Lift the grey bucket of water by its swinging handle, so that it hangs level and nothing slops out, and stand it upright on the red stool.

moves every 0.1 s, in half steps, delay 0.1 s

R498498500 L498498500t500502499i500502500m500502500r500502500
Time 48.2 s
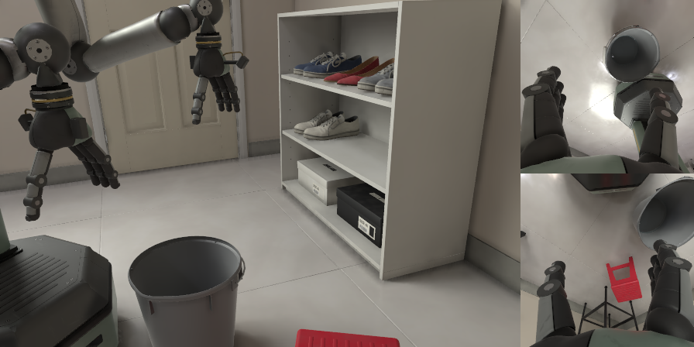C520 R420563407500600500543500590126t500425645i523574647m500574647r477574647e332518407 L472548496500600501457501410126t500576645i523426647m500426647r477426647e388517512

Lt500512493i500504500m500504500r500504500
Lt500517489i500519505m500519505r500519505
Li500519505m500519505r500519505
Li500519504m500519504r500519504
Li500519502m500519502r500519502
Li500519501m500519501r500519501
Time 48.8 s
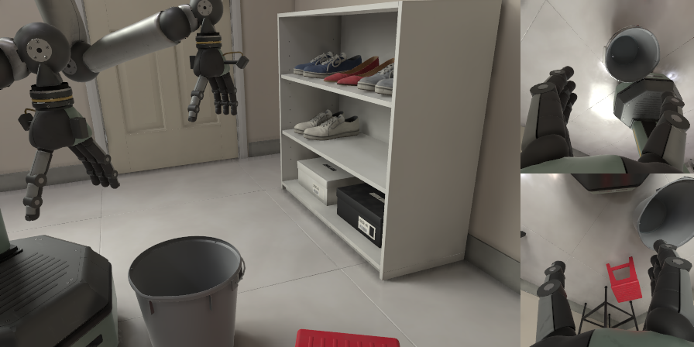C520 R420563407500600500543500590126t500425645i523574647m500574647r477574647e332518407 L472548496500600501457501410126t500591635i523445651m500445651r477445651e388517512

Li500519500m500519500r500519500
Li500519499m500519499r500519499
Li500519498m500519498r500519498
Li500518496m500518496r500518496
Lt500500501i500518495m500518495r500518495
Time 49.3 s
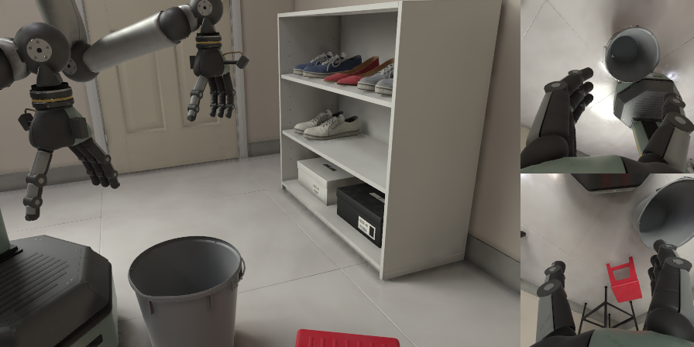C520 R420563407500600500543500590126t500425645i523574647m500574647r477574647e332518407 L472548496500600501457501410102t500593634i523473651m500473651r477473651e388517512

Li500518494m500518494r500518494
Lt500501500i500517493m500517493r500517493
Lt500504498i500515493m500515493r500515493
Li500510494m500510494r500510494
L498496498i500507494m500507494r500507494
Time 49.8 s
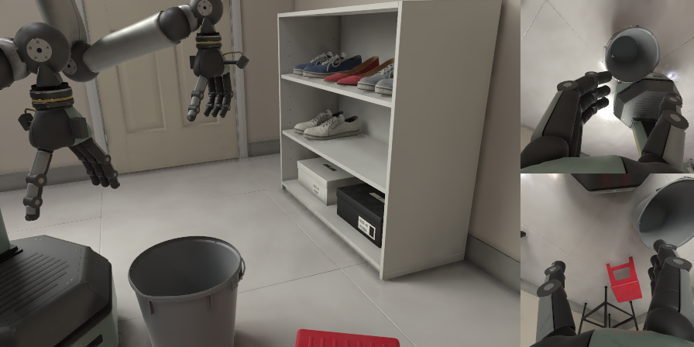C520 R420563407500600500543500590126t500425645i523574647m500574647r477574647e332518407 L472548496500600501457501410078t500595634i523499642m500499642r477499642e388517512

Li500505495m500505495r500505495
Li500504495m500504495r500504495
Li500504495m500504495r500504495
Li500503495m500503495r500503495
L498500500i500503495m500503495r500503495
R494500501 L498506502504500498500
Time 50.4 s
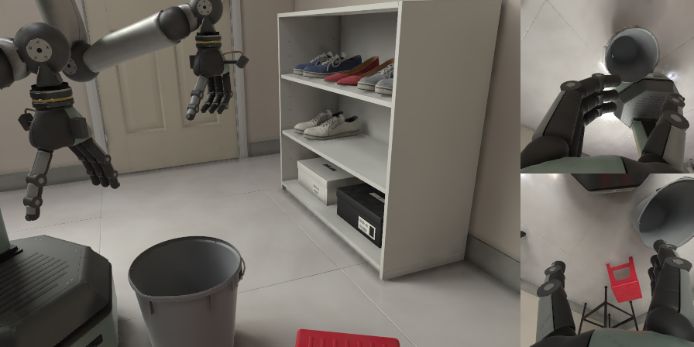C520 R420563407500600500543500590126t500425645i523574647m500574647r477574647e332518407 L472548496500600501457501410070t500597632i523509633m500509633r477509633e388517512

R487500505 L496518504508500495500
R473498513 L497536508515502492500
R460498518 L498556514521502490500
R448498524 L500570518527502487500
R443498526 L498578518531502485500
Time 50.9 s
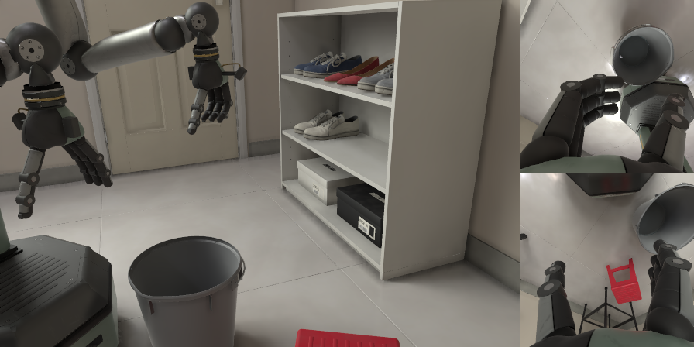C520 R415563409500600500543500590126t500425645i523574647m500574647r477574647e327518408 L472556498505599511456513411069t500597632i523511630m500511630r477511630e385517519

R446500524 L498580518530502483500
R458500519 L498578518529502485500
R471500513 L498572516527502485500
R483498508 L500562514523502487500
L499540510513502493500
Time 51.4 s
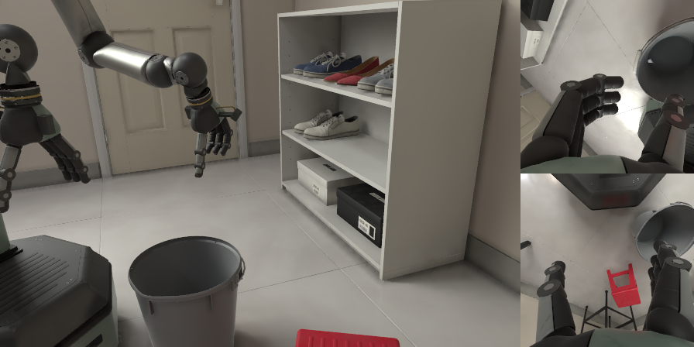C520 R403563415500600500543500590126t500425645i523574647m500574647r477574647e315518408 L472577503519591538459542420069t500597632i523511630m500511630r477511630e392510537

L499520506508502495500
L498508500
hold
L498498498
hold
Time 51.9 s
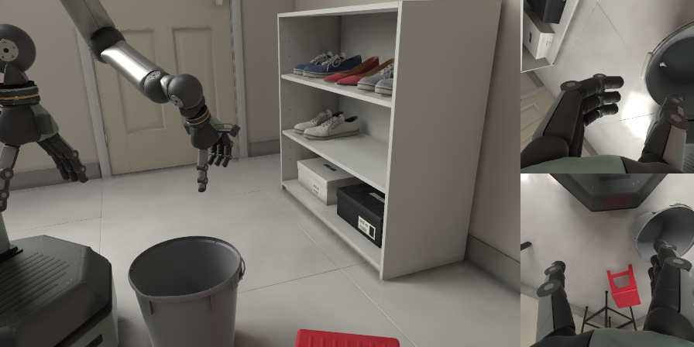C520 R402563415500600500543500590126t500425645i523574647m500574647r477574647e314518408 L472584505523587544460550423069t500597632i523511630m500511630r477511630e397508538

L498496500
hold
hold
R498498498
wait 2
R498500500
R498504500 L498502500
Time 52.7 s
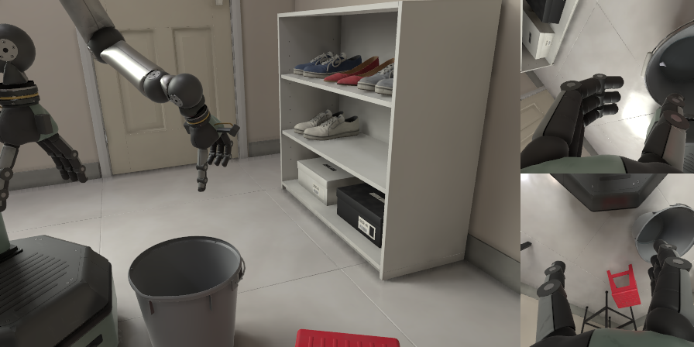C520 R402563415500600500543500590126t500425645i523574647m500574647r477574647e314518408 L472583505523587544460550423069t500597632i523511630m500511630r477511630e397508539

R498514500e500514502 L498512500e502514500
R498526498e500530502 L500526498e502528500
R498538498e500540500 L500538498e502540500
R498548500e500542498 L500546500e502542496
R498550500e500542496 L498550500e500544496
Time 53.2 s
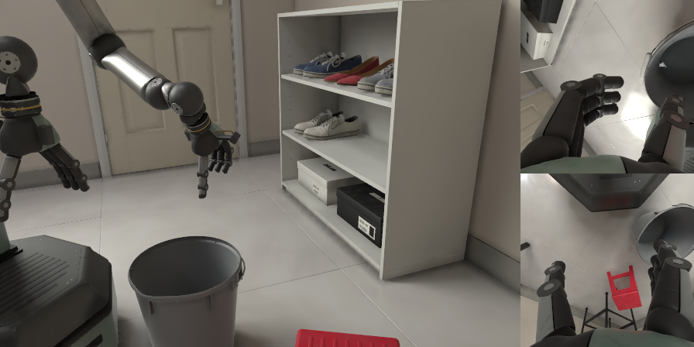C520 R402569415500600500543500590126t500425645i523574647m500574647r477574647e314523408 L472589505523587544460550423069t500597632i523511630m500511630r477511630e397514538

R500544500e500542498 L498542500e500542498
R500540500e500542500 L498538500e500542500
R500536500e500540502 L498536498e502540500
R498538500e500540502 L500538500e502540500
R498538500e500540502 L500538500e502540500
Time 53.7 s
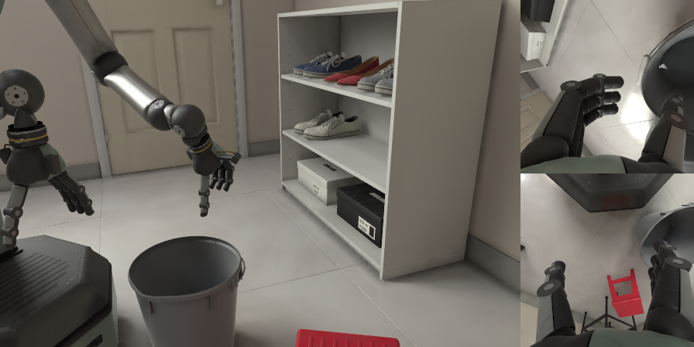C520 R402581415500600500543500590126t500425645i523574647m500574647r477574647e314534407 L472602505523587544460550423069t500597632i523511630m500511630r477511630e396525538

R498538498e500540500 L500538500e502540500
R500540498e500542500 L498538500e502542498
R500542500e500542500 L498538500e500542500
R500538500e500540502 L498538498e502540500
R498532500e500540502 L500532500e502538502
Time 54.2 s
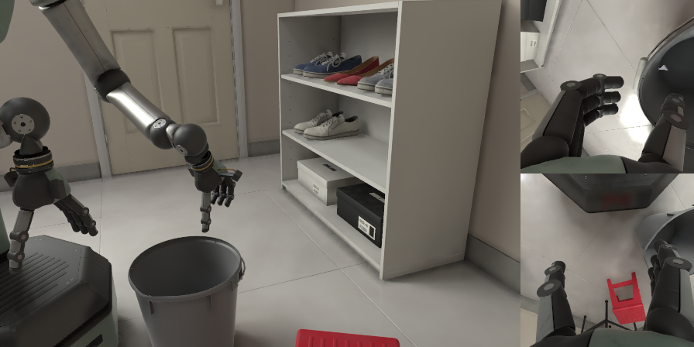C520 R402593415500600500543500590126t500425645i523574647m500574647r477574647e314545407 L472613505523587544460550423069t500597632i523511630m500511630r477511630e396536538

R498524500e501540506 L500524500e502538504
R498512500 L500510500
hold
hold
hold
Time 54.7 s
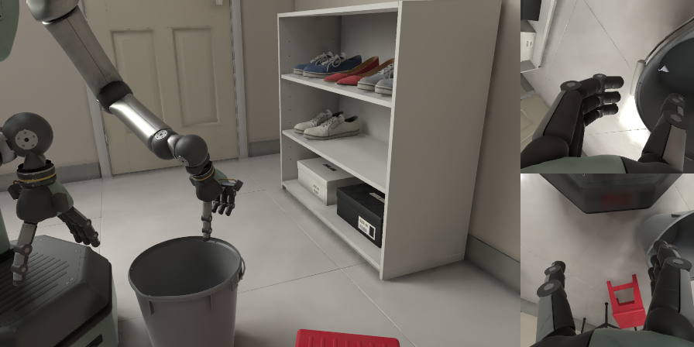C520 R402598415500600500543500590126t500425645i523574647m500574647r477574647e314553408 L472618505523587544460550423069t500597632i523511630m500511630r477511630e397543539

hold
L497502510
L494510519500498500500
L495528525
L494548523
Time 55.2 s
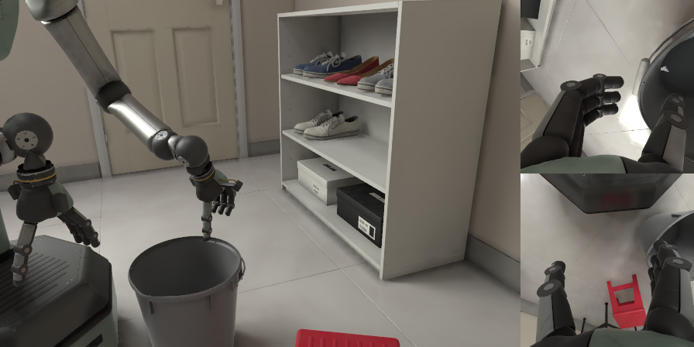C520 R402598415500600500543500590126t500425645i523574647m500574647r477574647e314552408 L471620508523587544460550423069t500597632i523511630m500511630r477511630e395543539

L496564515
L496572504
L498570498
L498568496
L500560496500500498500
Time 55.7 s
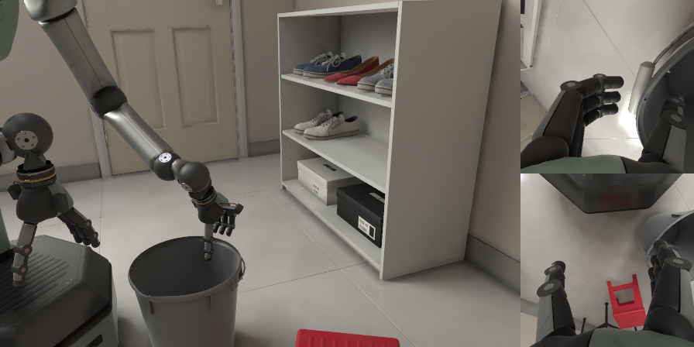C520 R402598415500600500543500590126t500425645i523574647m500574647r477574647e314553408 L471639511522587544460550423069t500597632i523511630m500511630r477511630e394546532

L497554494
L495542490
L493530487e510504479
L492516485
L490502483
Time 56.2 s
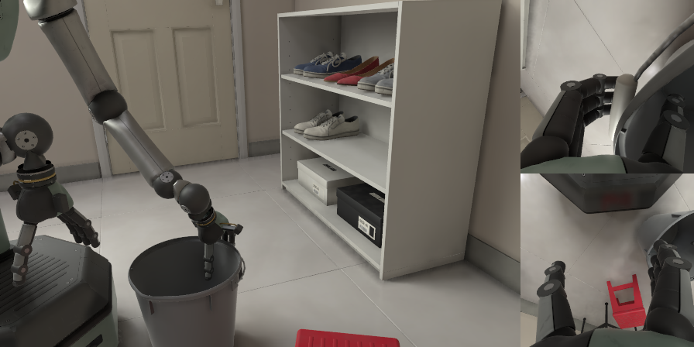C520 R402598415500600500543500590126t500425645i523574647m500574647r477574647e314553408 L470651508523587545461550423069t500597632i523511630m500511630r477511630e396548523

L493488487
L495476494
L498466500
L498462502
L500456500
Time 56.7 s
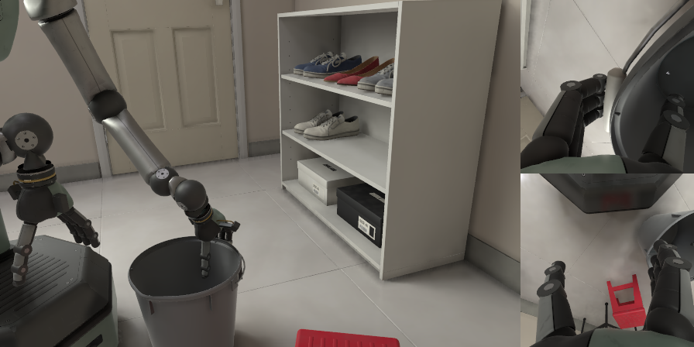C520 R402598415500600500543500590126t500425645i523574647m500574647r477574647e314553408 L469646506523587544461550423069t500597632i523511630m500511630r477511630e395548525

L500454498
L500454498
L497456494
L490456481
L482456468
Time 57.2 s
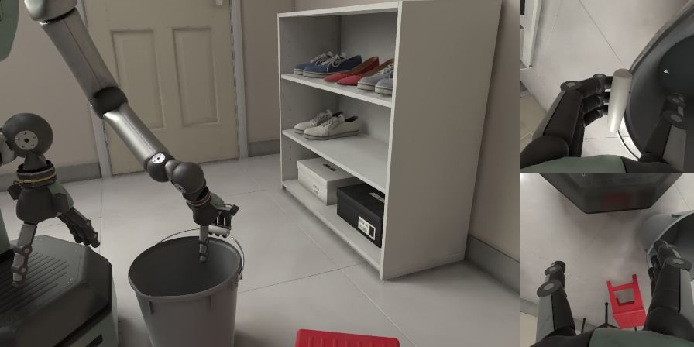C520 R402598415500600500543500590126t500425645i523574647m500574647r477574647e314553408 L468634505523587544461550423069t500597632i523511630m500511630r477511630e394546532

L477454454m500501500
L472450447
L469448439
L467452435m500502499
L464464431m500502498
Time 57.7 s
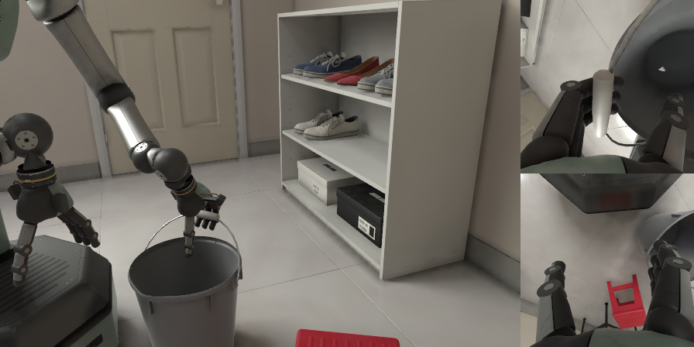C520 R402598415500600500543500590126t500425645i523574647m500574647r477574647e314553408 L461621491523587544460550423069t500597632i523511630m500511630r477511630e399544535

L467476435m500501498
L474486450
L485492469m500499500
L493496487m500499501
hold
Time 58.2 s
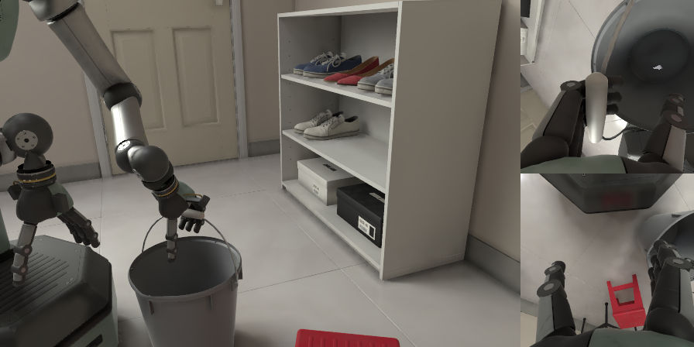C520 R402598415500600500543500590126t500425645i523574647m500574647r477574647e314553408 L454617478523587544461550423068t500597632i523511630m500512628r477511630e405544529

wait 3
Lt500484510i500505493m500505493r500505493
Lt500481511i500511489m500510489r500511489
Lt500469516i500510489m500510489r500510489
Lt500467512i500507490m500507490r500507490
Lt500463509i500503493m500504492r500503493
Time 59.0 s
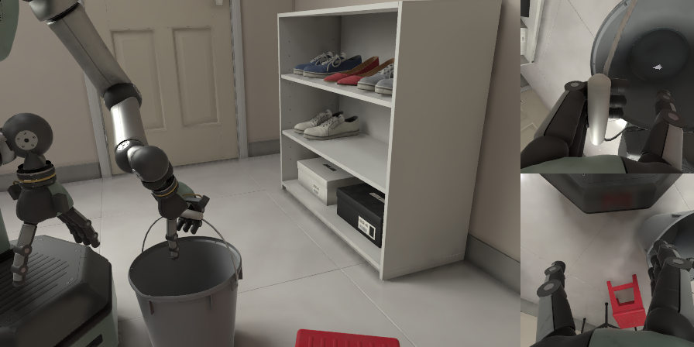C520 R402598415500600500543500590126t500425645i523574647m500574647r477574647e314553408 L454617478523587544461550423044t500581642i523519620m500519620r477519620e405544529

Lt500462505i500502494m500502494r500502494
Lt500463500i500501494m500501494r500501494
Lt500466496i500501494m500500494r500501494
Lt500471496i500500494m500500494r500500494
Lt500476495i500500495m500500495r500500495
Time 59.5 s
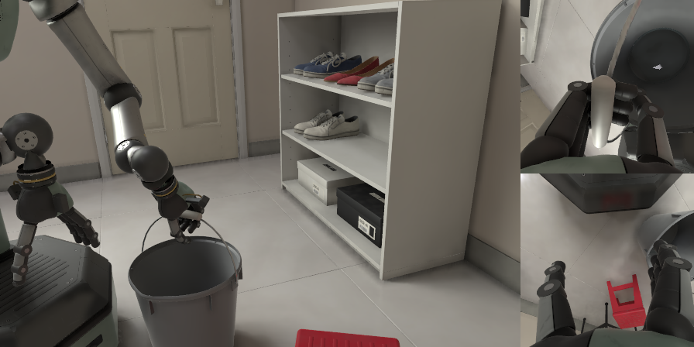C520 R402598415500600500543500590126t500425645i523574647m500574647r477574647e314553408 L454617478523587544461550423000t500528650i523523610m500523609r477523610e405544529

Lt500482495i500500495m500501494r500500495
Li500499495m500503492r500499495
Lt500489496i500499495m500504491r500499495
L500498498t500490496i500499495m500504491r500499495
L498496496t500490496i500499496m500504491r500499496
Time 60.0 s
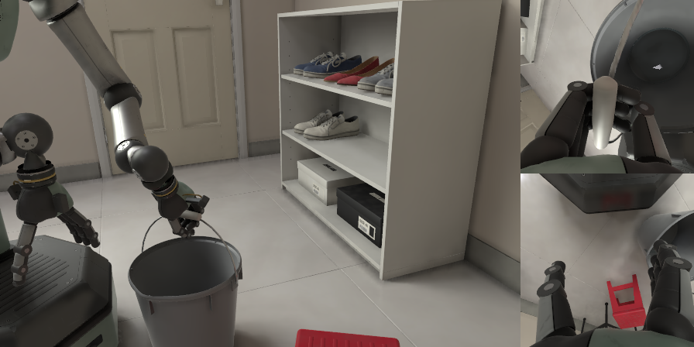C520 R402598415500600500543500590126t500425645i523574647m500574647r477574647e314553408 L454617478523587544461550423000t500510646i523522601m500517606r477522601e405544529

L497490494t500491495
L499484494500502500500t500491496
L503478490502504500500t500492495
L504470485502506498500t500492496i500500499r500500499
L508456481500510498500t500492495i500501497r500500497
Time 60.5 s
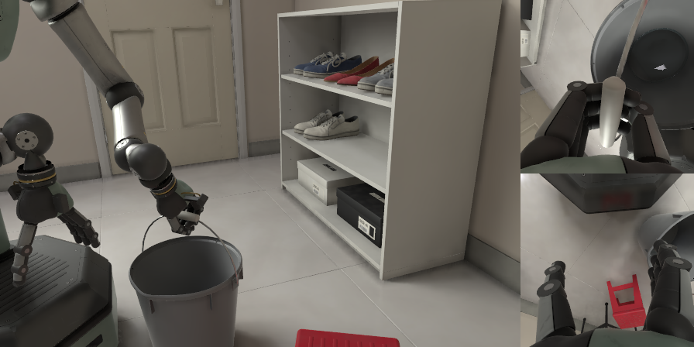C520 R402598415500600500543501590126t500425645i523574647m500574647r477574647e314553408 L455614477524586545459551425000t500505642i523521599m500517605r477522599e407543529

L511440475500512498500t500492495i500500495r500500495
L515434472500514498500t500492495i500500493r500500494
L519432470500516498500t500492495i500500493r500500494e518492496
L522430465500518498500t500492495e519492492
L526424461502520498500e527488487
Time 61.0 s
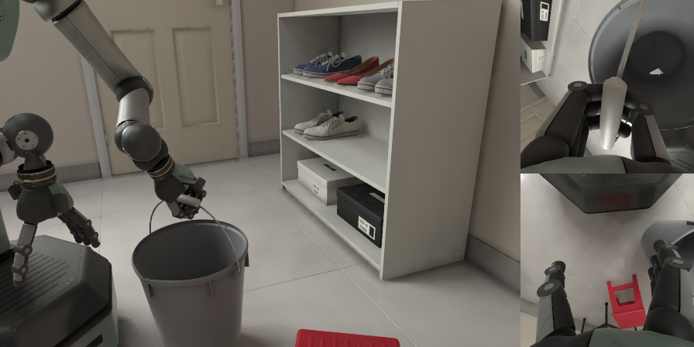C520 R402598415500600500543501590126t500425645i523574647m500574647r477574647e314553408 L459601470532584543451554432000t500500638i523522596m500516603r477522596e414540529

L530418459502524498500e533484484
L532414458502526498500
L537412456502528498500
L541410453502530496500
L541412453502530496500
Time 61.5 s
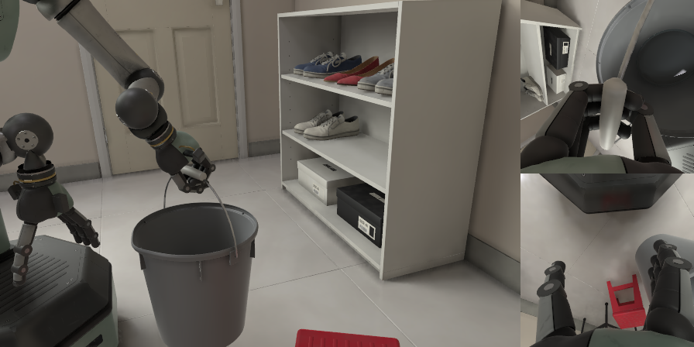C520 R402598415500600500543500590126t500425645i523574647m500574647r477574647e314553408 L469580459545582537438558447000t500499637i523522595m500516602r477522595e423535525

L541412453502530496500
L539414452502530496500
L541416449502532496500
L543420449502532496500
L544424445501532494500
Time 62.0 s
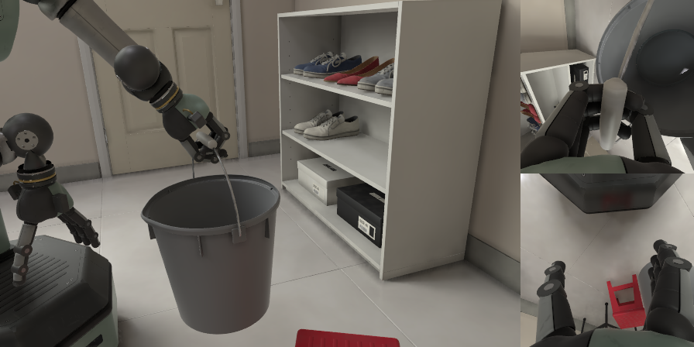C520 R402598415500600500543500590126t500425645i523574647m500574647r477574647e314553408 L482559446558578524429563469000t500499637i523522594m500516602r477522594e430531518

L544432443499530494500
L546438441500530496500
L548444438500532496500
L549450436499532494500
L551460436499532494500
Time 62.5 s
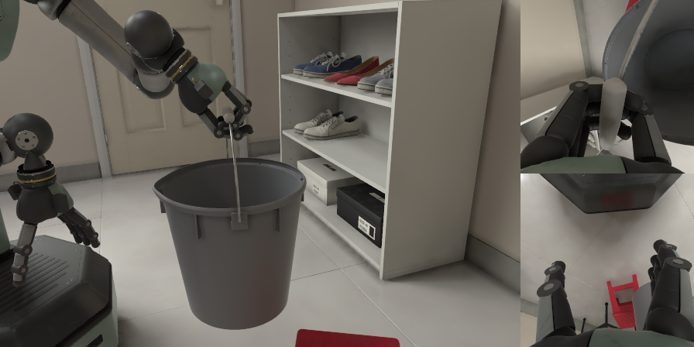C520 R402598415500600500543500590126t500425645i523574647m500574647r477574647e314553408 L496544429567573507427568492000t500499637i523522594m500516602r477522594e434529509

L553464432499532494500
L555474430497532494500
L556480427497532494500
L558486423498532496500
L560488421498532496500
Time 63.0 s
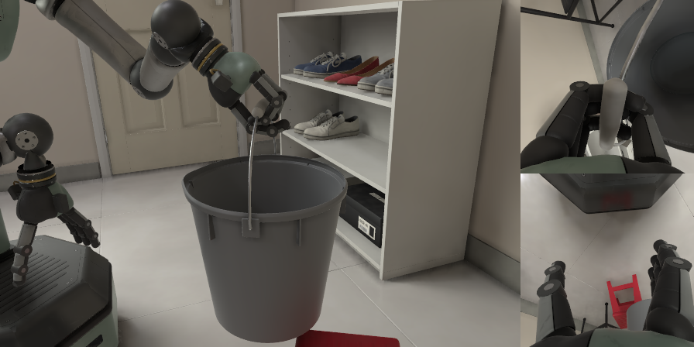C520 R402598415500600500543500590126t500425645i523574647m500574647r477574647e314553408 L512539410571569487432573513000t500499637i523523593m500516602r477522593e435527497

L556492423495530494500
L552494426495530494500
L547494433498528496500
L542492439498526496500e517460454
L539492448498522498500
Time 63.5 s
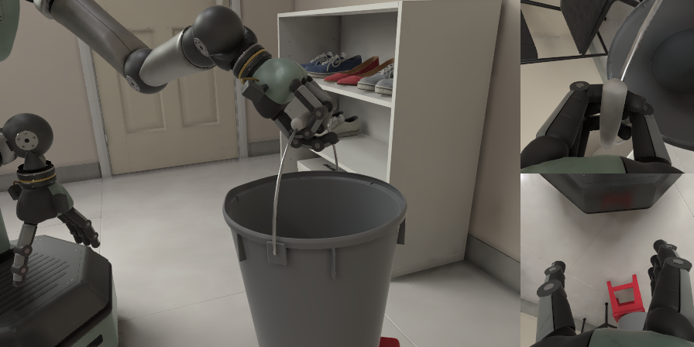C520 R402598415500600500543500590126t500425645i523574647m500574647r477574647e314553408 L528540390569565466442576529000t500499637i523523593m500516602r477522594e437521483

L533492454498520498500
L528492459498518498500
L522492465498514498500
L519490474498512500500
L512490481500508500500
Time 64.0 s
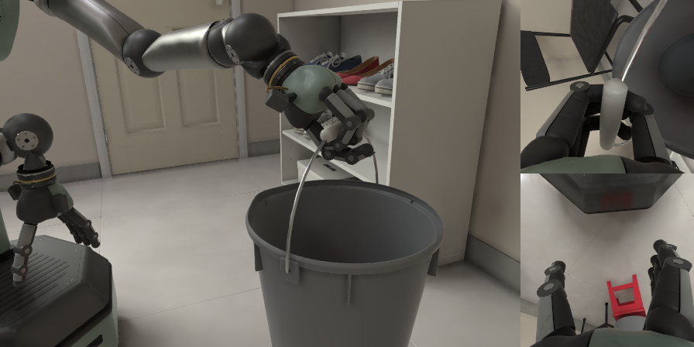C520 R402598415500600500543500590126t500425645i523574647m500574647r477574647e314552408 L537541378564561454450579536000t500499637i523523593m500516602r477522593e441511473

L507488489500506500500
L501490494
hold
L498488500
hold
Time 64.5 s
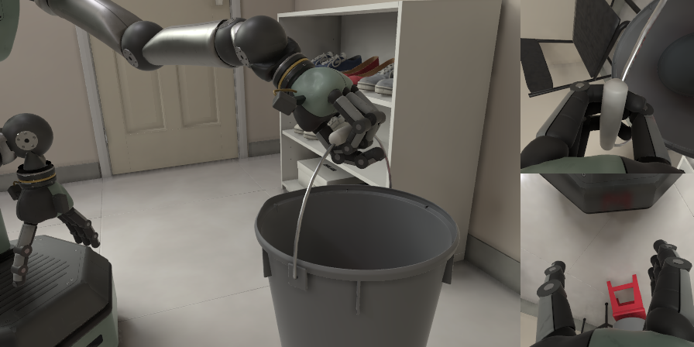C520 R402598415500600500543500590126t500425645i523574647m500574647r477574647e314552408 L539542375563560451452580537000t500499637i523523593m500516602r477523593e442507470

hold
hold
hold
L494488505
hold
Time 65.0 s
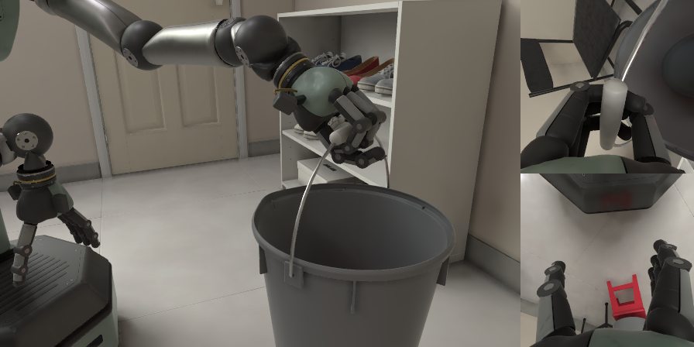C520 R402598415500600500543500590126t500425645i523574647m500574647r477574647e314552408 L539541375563560451452580537000t500499637i523523593m500516602r477523593e442507470

hold
hold
L496492502
L496494502
L496500502
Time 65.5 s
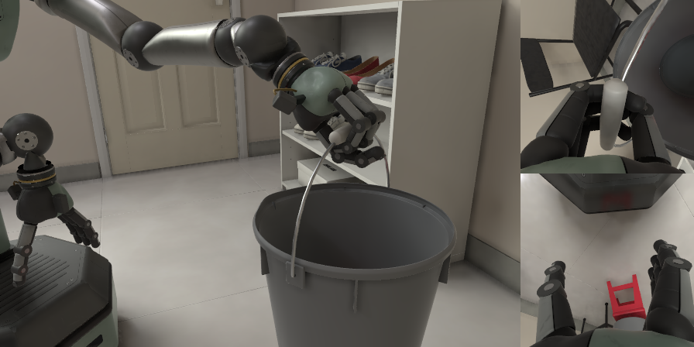C520 R402598415500600500543500590126t500425645i523574647m500574647r477574647e314552408 L539542375563560451452580537000t500499637i523523593m500516602r477523593e442507470

L496504502
L494506503504500504500
L494506503
L496504502
L496506502
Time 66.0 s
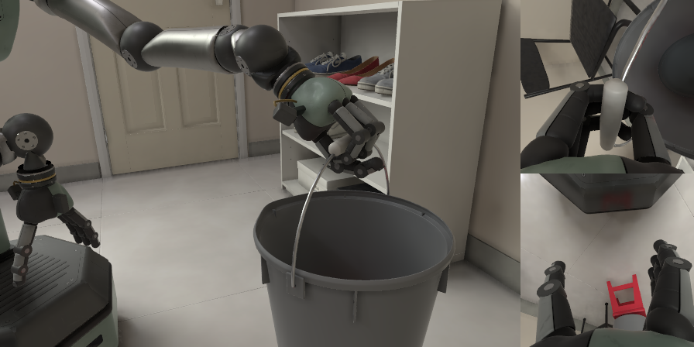C520 R402598415500600500543500590126t500425645i523574647m500574647r477574647e314552408 L539546375563561452452579537000t500499637i523523593m500516602r477523593e441508469

L496506502
L496506502502500504500
L496502502
L494502503t500493494i500499507r500499506
Li500497510r500497510
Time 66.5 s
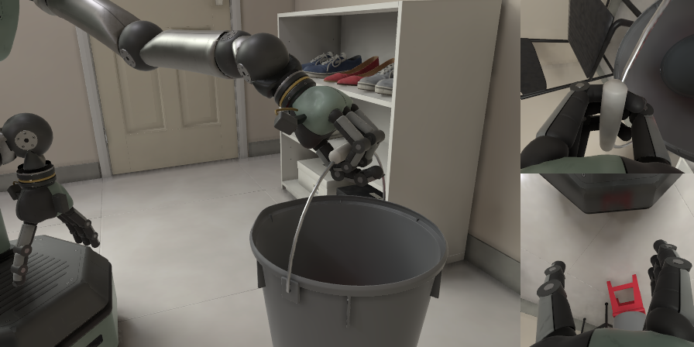C520 R402598415500600500543500590126t500425645i523574647m500574647r477574647e314552408 L539548375562561452451579537000t500499636i523523592m500516602r477522593e441507468

R500498500 Lt500493494i500495511r500496511
L498508500500500498500t500493494i500497506r500497507
L500508500500500498500i500501499r500500499
Li500502495r500502495
Li500502495
